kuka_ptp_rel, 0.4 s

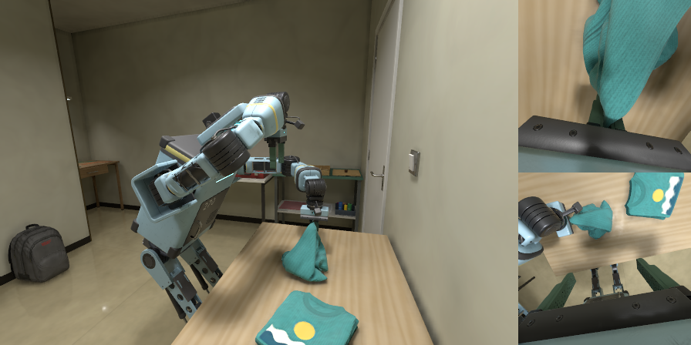R joints 144 22 -72 92 -62 115 -100, 423 -88 1203, 0 0 -100, 0 -100 0, 110. L joints 118 16 -97 82 91 -83 -25, 547 50 873, 0 0 -100, -100 1 0, 6. Torso joints 390. Base. Camera 630 -933 1346, -31 93 -20, 95 31 -2

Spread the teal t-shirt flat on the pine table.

R: PTP_REL {A1 -0.11, A2 -0.02, A3 -0.06, A4 0.02, A5 -0.06, A6 -0.06, A7 -0.02}
L: PTP_REL {A1 6.43, A2 1.16, A3 4.63, A4 0.20, A5 5.70, A6 -6.98, A7 1.04}
L: GRIP(5.7)
